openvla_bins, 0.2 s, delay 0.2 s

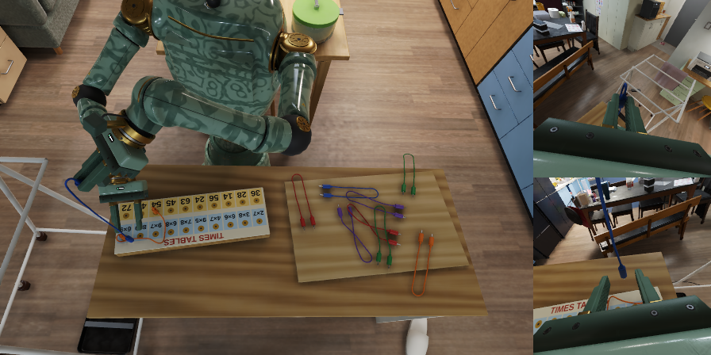R -370 133 823, 10 99 5, -99 10 -11, 45. L -332 6 560, -74 65 19, -57 -74 35, 12. Base. Camera 1849, 4 -46 -89

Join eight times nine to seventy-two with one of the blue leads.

128 132 128 129 128 128 25 128 128 128 128 128 128 0 128 128 128
